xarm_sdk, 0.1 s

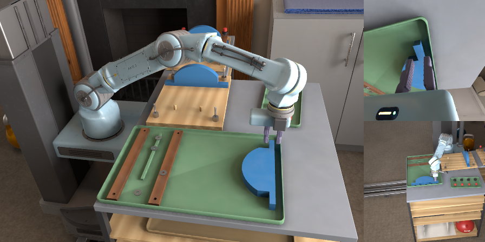R 702 -202 52, -1 0 -100, 100 1 -1, 21. Base. Camera 638 -971 654, -21 79 -58, 98 21 -6
arm.set_servo_cartesian([701.9, -202.1, 52.3, -179.4, 0.2, 90.8])
arm.set_gripper_position(252)
base.move(0.0, 0.0, 0.0)

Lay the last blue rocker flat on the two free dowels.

arm.set_servo_cartesian([701.4, -202.3, 49.8, -179.4, 0.2, 90.8])
